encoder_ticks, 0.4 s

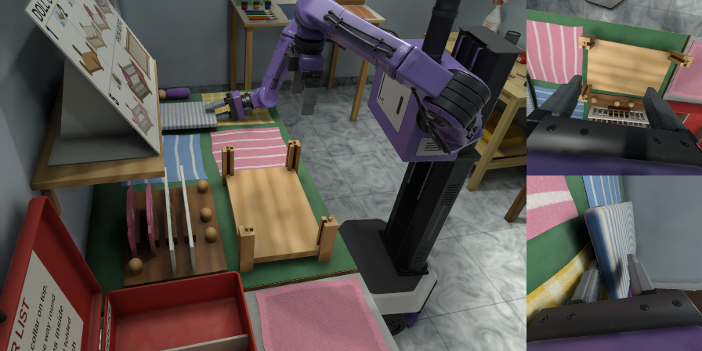R joints 120 14 8 100 -27 62 62, 679 -243 36, 96 8 -25, 25 2 97, 40. L joints 143 41 67 93 84 127 -173, 457 187 328, 1 0 -100, -7 100 0, 94. Torso joints 613. Base. Camera 675 1033 793, -12 -76 -63, -99 12 5
3416,2208,2140,3191,1739,2757,2759,40,3672,2512,2807,3109,3004,3488,85,94,613,0,0,2048

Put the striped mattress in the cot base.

3409,2206,2141,3183,1732,2770,2757,33,3672,2512,2807,3109,3004,3488,85,94,613,0,0,2048
